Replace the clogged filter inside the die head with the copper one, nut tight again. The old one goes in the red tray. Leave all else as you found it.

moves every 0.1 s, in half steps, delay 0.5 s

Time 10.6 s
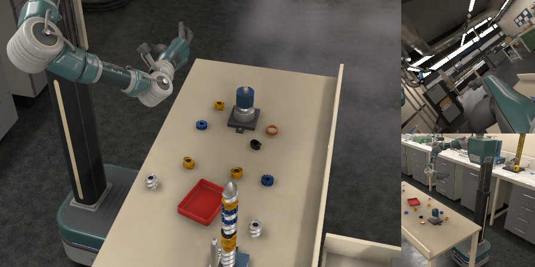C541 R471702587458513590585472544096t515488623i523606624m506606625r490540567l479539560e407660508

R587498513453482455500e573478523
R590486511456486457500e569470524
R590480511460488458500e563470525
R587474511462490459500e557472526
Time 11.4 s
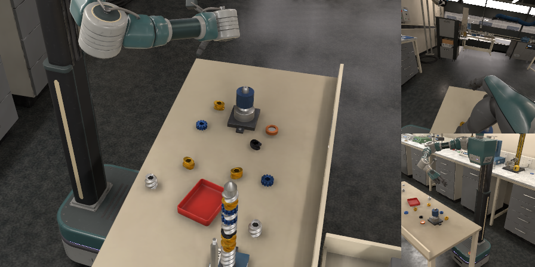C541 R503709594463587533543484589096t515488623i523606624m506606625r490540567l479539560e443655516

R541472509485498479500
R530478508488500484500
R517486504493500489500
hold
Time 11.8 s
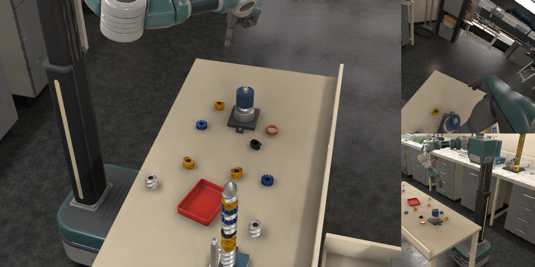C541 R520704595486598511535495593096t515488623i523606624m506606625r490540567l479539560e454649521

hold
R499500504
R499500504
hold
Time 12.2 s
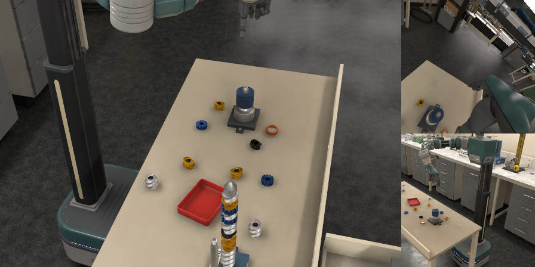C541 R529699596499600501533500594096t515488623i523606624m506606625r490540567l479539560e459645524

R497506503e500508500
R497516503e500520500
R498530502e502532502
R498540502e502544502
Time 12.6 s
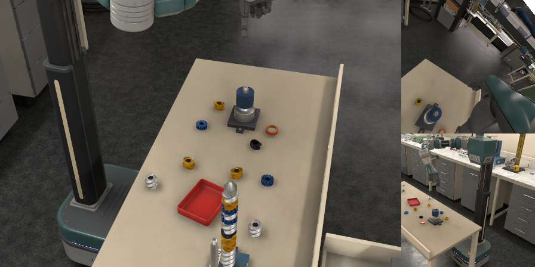C541 R530699596500600500533499594096t515488623i523606624m506606625r490540567l479539560e459644524

R499548504e502552502
R499556504e500556502
R498552502e502548502
R498544502e502544502
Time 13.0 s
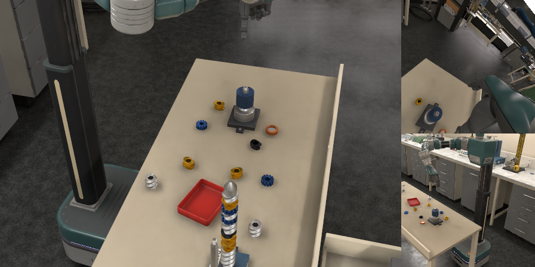C541 R530701596500600501533500594096t515488623i523606624m506606625r490540567l479539560e459646524

R498544502e500546500
R497546503e502548502
R498546502e502548502
R498542502e502548502
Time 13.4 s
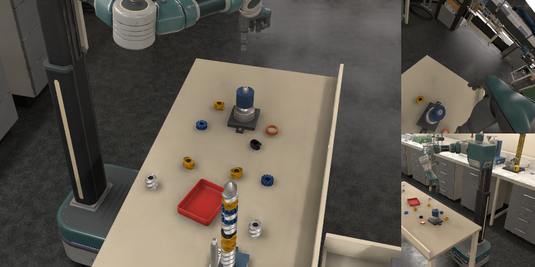C541 R530712596500600501533500594096t515488623i523606624m506606625r490540567l479539560e459656525

R499544504e502550502
R498548502e502550502
R498550502e502550502
R498546502e500548500
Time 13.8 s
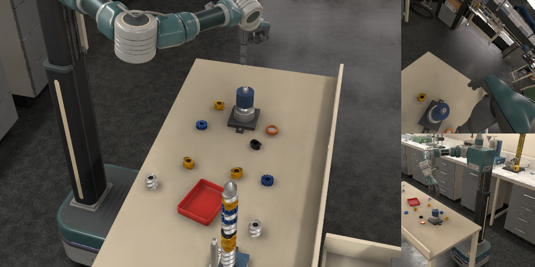C541 R530722596500600500533500594096t515488623i523606624m506606625r490540567l479539560e459665525

R498544502e500548500
R498544502e500548500
R498542502e502548502
R498536502e502544502
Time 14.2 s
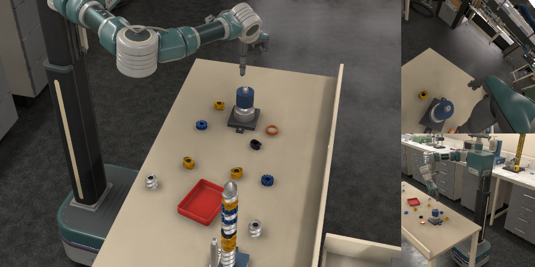C541 R530732596500600500533500594096t515488623i523606624m506606625r490540567l479539560e459675525

R499524504e500534500
R497512503e500520500
hold
hold
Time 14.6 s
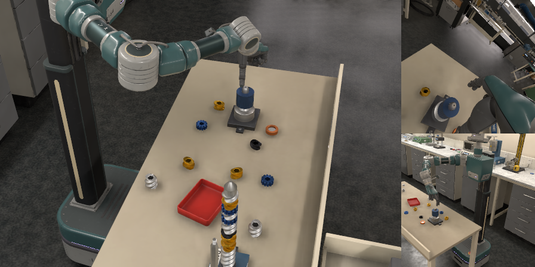C541 R530741596500600501533499594096t515488623i523606624m506606625r490540567l479539560e459685525

hold
hold
R499504504i500498501
R497514507t500506501i500491501m500494500
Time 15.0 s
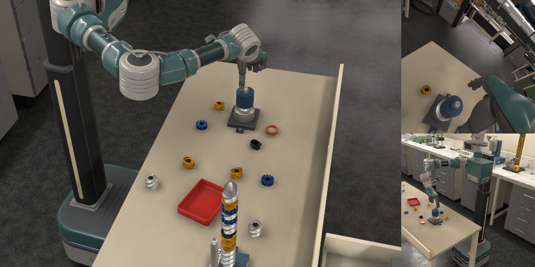C541 R530746596500600501533499594096t515488623i523606624m506606625r490540567l479539560e459691524

R498528511t500511501i500486501m500488500
R497544513t500512501i501488500m500488500
R497552513t500512500i501492500m500488500
R496552509t500505500m500495500
R497546505t500505500m500495500
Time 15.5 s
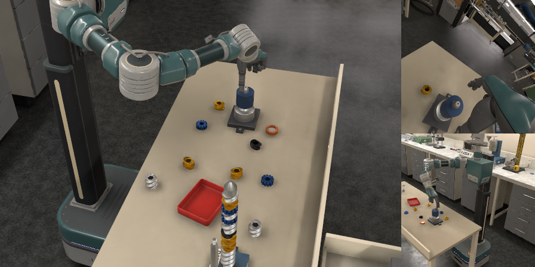C541 R530746596500600501533499594096t515488623i523604625m506606625r490540567l479539560e459691524

R497538503t500508500i499497500m500497500r500500499l500501499
R498528502t500502500i500499500m501498500l500501500
R498516502t500506500i500497500m500497500l500500499
Rt500498500i500501500m500499500l501500500
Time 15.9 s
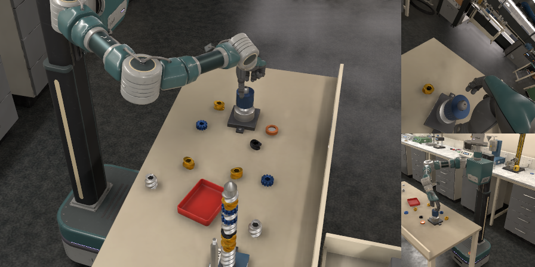C541 R529755598500600501533500594072t515503624i524589626m506591625r490540567l479539560e460695526

hold
Rm500501500
hold
Rt500499500
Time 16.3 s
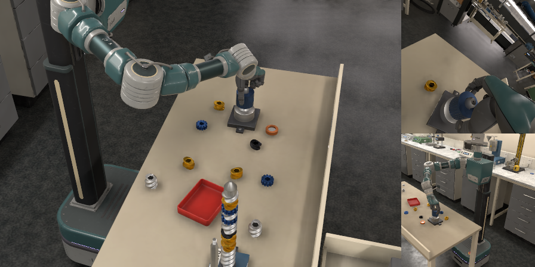C541 R529763598500600501533500594064t515508624i524587626m506588625r490540566l478539560e460699526

hold
R499498504
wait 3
R498500502498496500500t500505500i500496500m500495500
R501502504498492500500
Rt500505500i500496500m500495500
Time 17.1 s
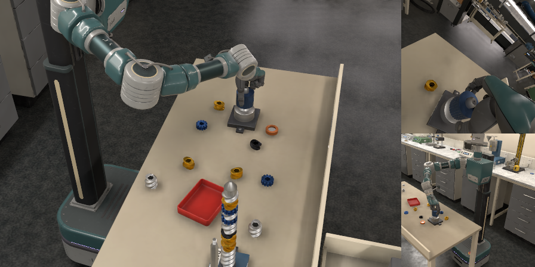C541 R529763598500600501533499594066t515507624i524587626m506587625r490540566l479539559e460700526

Rt500504500i500496500m500495500
Rt500504500i500496500m500495500
Rt500504500i500496500m500495500
Rt500499500i500495500m500499500
Rt500499500i500499500
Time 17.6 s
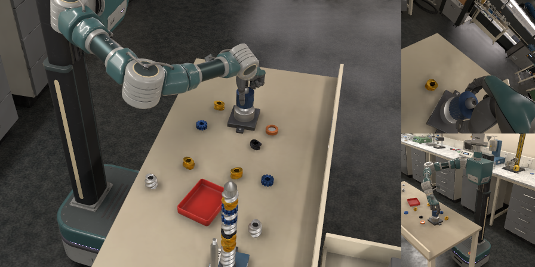C541 R529763598500600500530500595058t515510624i524584626m506583625r490540566l479539559e460700527

R498500500500498500500t501513498i500494499m500494498r500500499l500500499
R498500500500494500500t502527495i499489498m500487497r500500497l500500497
R498500502500482500500t503535492i498482497m500483495
R498500502498464500500t502533492i498482497m500483495r500500497l501500497
R497500503498434500500t501534491i498480496m500481495r500500497
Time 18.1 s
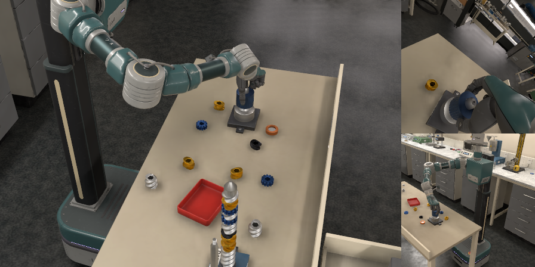C541 R529763599500600500530500595052t515512624i524579626m506579626r490540566l479539559e461700527

R495500503498408500500l501501498
R493502504498394500500t497533491r500500497l500500498
R492502502496390501500
R494502501496388501500m501483495r500501497l500500498
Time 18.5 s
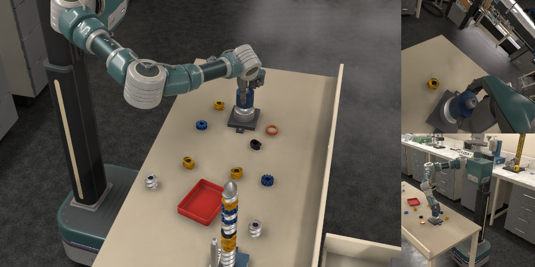C541 R529763598500600500521500598048t517516624i523579625m506578625r490540563l479539557e461701528

R496502501496388501500
R496502501496390499500
R496504499496392499500t503534491r499501499l500501499
R496504499496392499500e535472574
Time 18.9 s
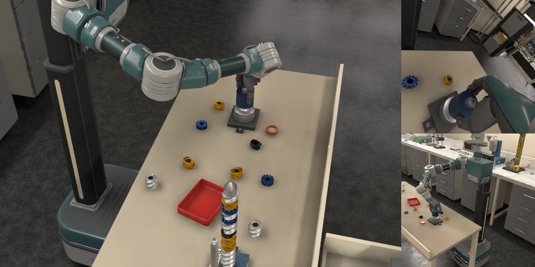C541 R530763599500600501459500591047t516516624i523579625m505576625r490540560l479540554e471702539

R498502498496390499500
R498502500496390499500t504535490i499482497r500501499l500501499e518456545
R500502500496390499500
R500502500497390497500e507456511
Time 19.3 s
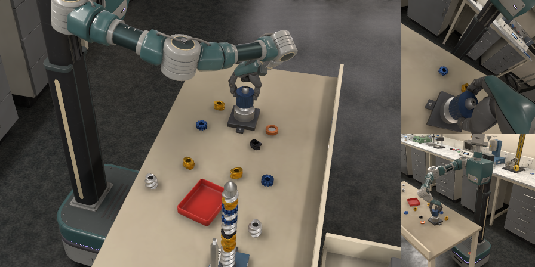C541 R529763599500600501407500536047t513515624i523578625m506576625r490541557l479540552e482700557

R500502500497392497500
R500502500498392498500
R502502502500392498500
R500502502500390498500
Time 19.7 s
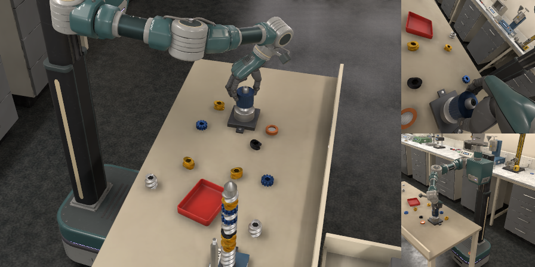C541 R529762599499600501408499461047t513515624i524577625m506576625r490542556l478541551e487693568

R501502504500390498500e484466456
R501502504500390498500t505535490m499483495r500501500
R501500506502390498500e470486429
R499500506500390498500
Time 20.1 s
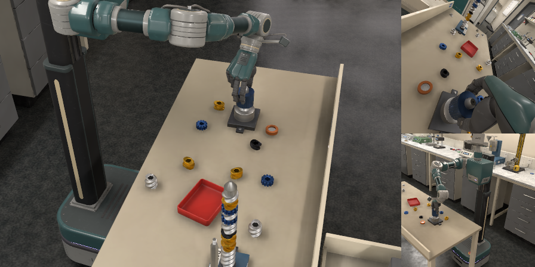C541 R529762598499600500461499408047t514515624i524578625m506576625r490542556l478542551e488685568

R499500506500392498500
R500500508500390498500
R498498509502390500500
R497498507500390500500t506534491
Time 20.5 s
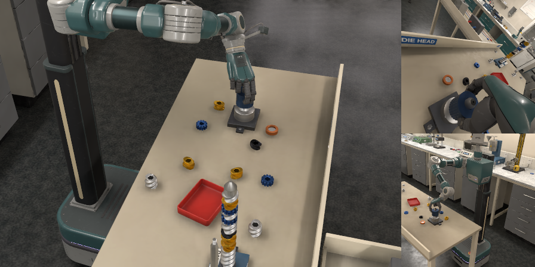C541 R529763598499600499536500407047t513515624i524578626m506576625r490542556l478542551e485677560

R495498507500398498500
R495498507502434498500
hold
R494498510502496500500
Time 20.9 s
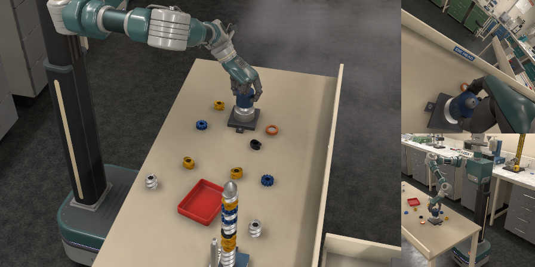C541 R529763598500600499591500458047t513516624i524578626m505577625r490543556l478542551e477673546

hold
Rt503526494i498486497m500487496
R495498507502504500500t501509499i499495499m500495499
R497498505502510500500t500499500i500501500m500501500e499520494
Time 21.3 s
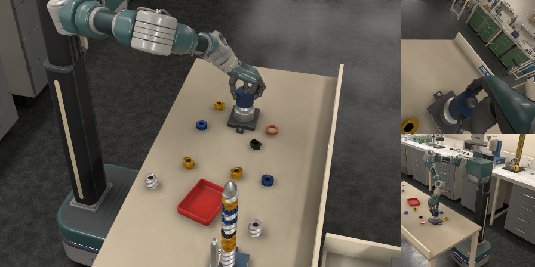C541 R530763597500600499599500515047t515515624i524578626m505576625r490543556l478542551e468669535

R499498504502524500500t501498500e500532492
R498500502502540502500t502498500i501501500m500501500
R498500502500570502500t502498500i500502500m500501500
R498502502500594502500t501494500i500505500m500504500r500499501l500499501
R499500504500606500500t500493500i499509500m501508500r500498504
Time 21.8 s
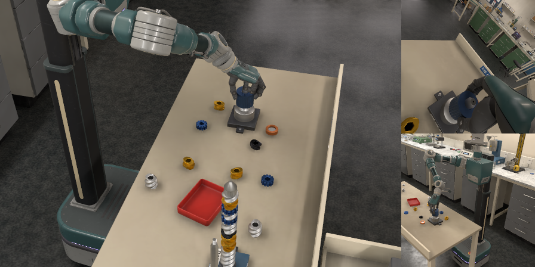C541 R530763598500600500599500514048t514515624i523579625m505577625r490543556l478542551e468669535

R501500504500610500500t500496500i500505500m501506500l501498505
R500500502500610500500t500499500i500501500m501502500r500499507l501499504
R498502502502610500500i500498500l501498504
R498500502500610502500t500501500r500500504l500500504e536524568
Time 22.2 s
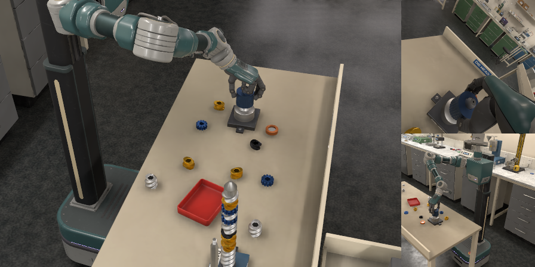C541 R529763598500600500599501486053t515512624i524581626m505580626r490543556l478542551e470674536

R498500502500608502500r500500502
R499498504500608500500l500500502
R497502503500608502500r500500501e518518553
R498500500502608502500e517504549
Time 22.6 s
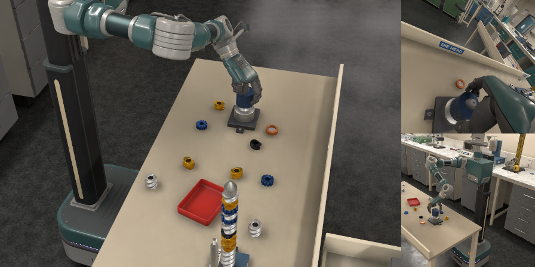C541 R530763598500600500562500422065t515507624i524588626m506587626r490541561l479540555e480681549

R500498500500608500500e511504539
R498498500500608500500e506510525
R498500500502606500500
R498500500502606500500
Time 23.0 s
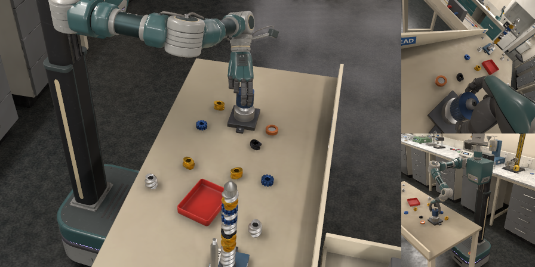C541 R529763598500600500489500401064t515507624i524586626m506586626r490540565l478539559e486687562

R498500500502608500500
R498500500502608500500
R496500501502608500500
R496498501502608500500
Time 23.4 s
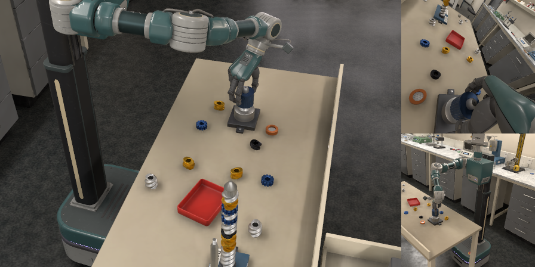C541 R529763598500600500423500436064t515507624i524586626m506586626r490540566l479539559e488688570

R498498500502608500500
R498498500502606500500
R498498502504606499500
R498498502504608499500
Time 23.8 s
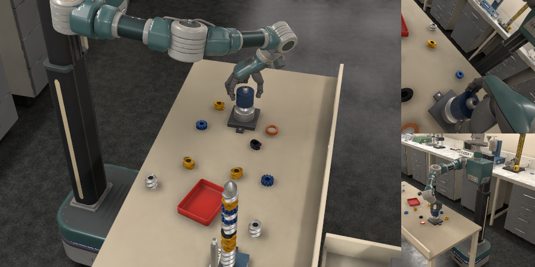C541 R530763598500600500400500508064t515507624i524586626m506586626r490540566l479539559e486693565

R498498502502608498500
R497498503502604498500
R497496505503598497500
R497496505503564497500
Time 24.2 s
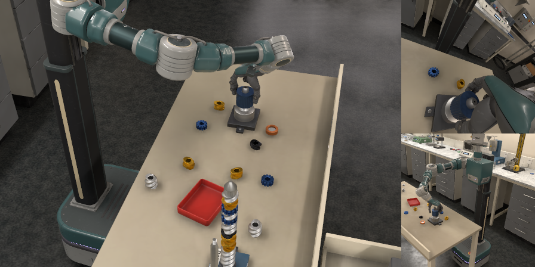C541 R529763598500600499434500575064t515508624i524586626m506586626r490540566l479539559e479696548

R497498507502526498500
hold
R498500502500500500500
Rt500503500i500499500m500498500
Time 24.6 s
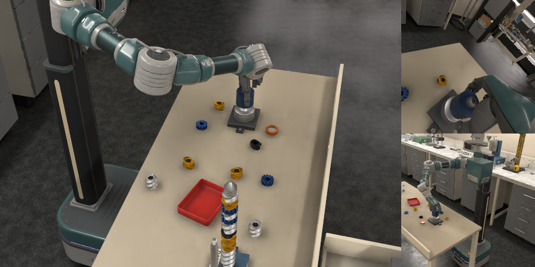C541 R529763598499600499504501600064t515508624i524586626m506586626r490540566l479539559e466693532

R496498501500496500500t500505500i500496500m500495500
R498498500500492500500t500505500m500495500
R498498502498492500500t500505500i500496500m500495500
R498500502498494500500t500504500i500495500m500494500
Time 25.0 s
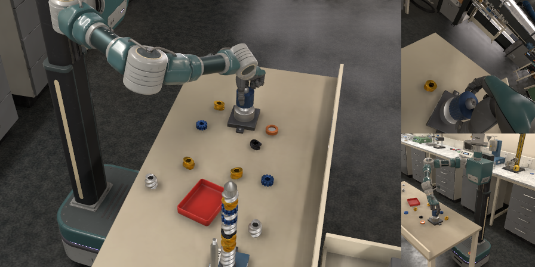C541 R529763598500600500533500594063t515508624i524586626m506586626r490540566l479539559e463690527

R498500502500494500500t500504500m500499500
R498500500500494500500t500499500i500500499m500499500
R498500500500486500500t500507499i500497499m500496498r500500499
R498500502498472500500t501514498i499493499m500491498r500500497l501501498
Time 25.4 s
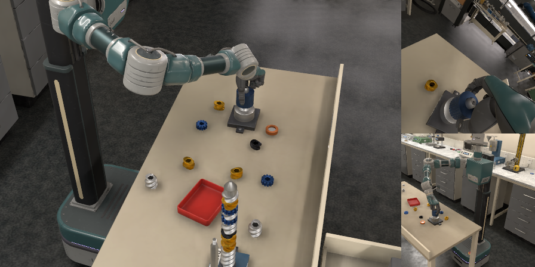C541 R529763598500600501531499595056t515512624i524583626m506582626r490540566l479539559e462690527

R498502502498440500500t501520497i499489499m500489497
R498500502498412500500t501518497r500500497l501501497
R496502501498396500500t501519497i499488499m500488498r500500497
R496502501496392499500r500500497l500500498
